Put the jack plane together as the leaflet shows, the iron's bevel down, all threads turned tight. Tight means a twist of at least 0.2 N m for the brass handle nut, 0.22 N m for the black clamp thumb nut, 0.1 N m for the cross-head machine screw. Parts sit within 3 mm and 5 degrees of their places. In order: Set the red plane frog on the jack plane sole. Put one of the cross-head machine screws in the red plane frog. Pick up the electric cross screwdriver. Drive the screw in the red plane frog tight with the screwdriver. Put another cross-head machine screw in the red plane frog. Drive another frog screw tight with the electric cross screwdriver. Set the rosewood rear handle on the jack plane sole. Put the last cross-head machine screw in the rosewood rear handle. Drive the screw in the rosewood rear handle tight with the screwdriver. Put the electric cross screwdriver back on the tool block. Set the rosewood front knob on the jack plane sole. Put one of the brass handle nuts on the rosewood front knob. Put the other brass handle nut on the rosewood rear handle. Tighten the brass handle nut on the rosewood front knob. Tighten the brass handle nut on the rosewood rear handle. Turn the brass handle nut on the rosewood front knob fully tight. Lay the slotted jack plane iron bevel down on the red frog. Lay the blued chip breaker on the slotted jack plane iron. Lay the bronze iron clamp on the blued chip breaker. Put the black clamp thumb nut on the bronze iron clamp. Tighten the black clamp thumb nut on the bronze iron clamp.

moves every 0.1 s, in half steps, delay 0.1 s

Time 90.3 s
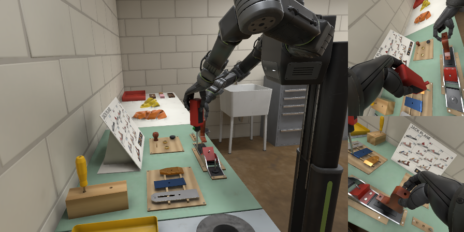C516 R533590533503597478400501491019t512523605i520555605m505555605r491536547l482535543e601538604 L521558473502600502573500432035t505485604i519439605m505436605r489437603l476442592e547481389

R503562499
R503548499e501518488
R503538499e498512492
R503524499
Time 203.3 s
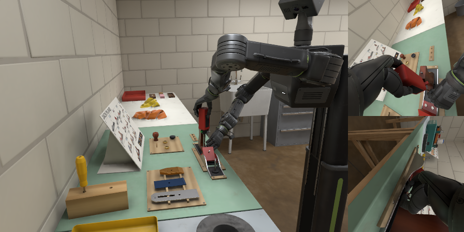C516 R537626521426567506491500400001t515530590i516549592m505537562r492534556l482533550e608569601 L535579522502600504573501432035t505485603i518439605m505437606r489438603l476442592e545506435

hold
hold
hold
hold
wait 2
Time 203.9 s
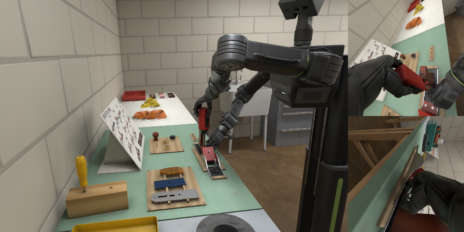C516 R537626521426567506491500400001t514530590i515549592m505537562r492534556l482533550e607569601 L535579522502600504573501432035t505485603i518439605m505437606r489438603l476442592e545506435

hold
R504498498
R508496498
R514492500
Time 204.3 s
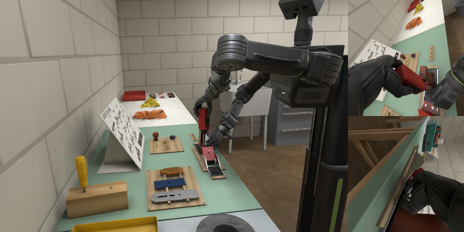C516 R537626521426567506491500400001t514530590i515549592m505537562r492534556l482533550e608569601 L535579522502600504573501432035t505485603i518439605m505437606r489438603l476442592e545506435

R522488503499502497500
R532478507499506494500
R538470512498512489500t500497500i500503500
R541462514497516483500t500492501i499509500 Lt511457481r502507499
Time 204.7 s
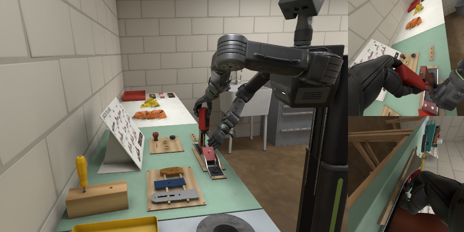C516 R541624522428569508489499401001t514529590i515550592m505537562r492534556l482533550e610568603 L535579522502600504573501432035t505485603i518439605m505437606r489438603l476442592e545506435

R539460517494522477500t499488501i498511500
R531462519492526473500i499509500
R524468519490528469500
R518472520487530467500t500499499
